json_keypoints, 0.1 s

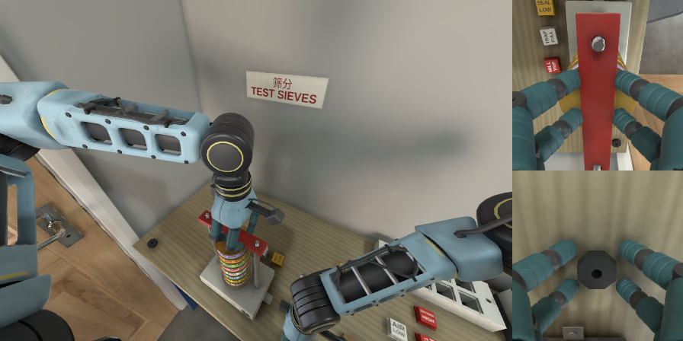R 255 -50 15, 0 0 -100, -97 26 0, 32, tips 19 -24 131, 19 24 131, -19 24 131, -19 -24 131. L 330 114 268, 1 2 -100, -96 27 -1, 23, tips 18 20 130, 19 -20 130, -19 -20 131, -19 20 130. Base. Camera 137 23 602, 77 20 -61, 25 -97 0
{"right": {"points": [255.1, -49.7, 135.2, 280.3, -56.2, 15.2, 229.8, -42.8, 15.3], "thumb": [18.7, -24.2, 131.0], "index": [18.6, 24.3, 131.0], "middle": [-18.6, 24.1, 130.8], "ring": [-18.6, -24.2, 131.1]}, "left": {"points": [328.9, 112.1, 387.9, 309.4, 120.0, 267.9, 350.9, 108.5, 268.1], "thumb": [18.5, 19.5, 130.0], "index": [18.6, -19.8, 130.4], "middle": [-18.6, -19.6, 130.5], "ring": [-18.6, 19.5, 130.3]}, "base": [0.0, 0.0, 0.000]}

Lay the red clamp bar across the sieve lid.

{"right": {"points": [255.2, -49.7, 135.3, 274.9, -54.7, 15.3, 235.4, -44.2, 15.4], "thumb": [18.7, -22.2, 131.0], "index": [18.6, 21.3, 131.0], "middle": [-18.6, 21.1, 130.8], "ring": [-18.6, -21.2, 131.1]}, "left": {"points": [328.9, 112.2, 387.6, 309.8, 120.0, 267.5, 350.4, 108.7, 267.7], "thumb": [18.5, 20.5, 130.0], "index": [18.6, -20.8, 130.4], "middle": [-18.6, -20.6, 130.5], "ring": [-18.6, 20.5, 130.3]}, "base": [0.1, 0.2, 0.000]}
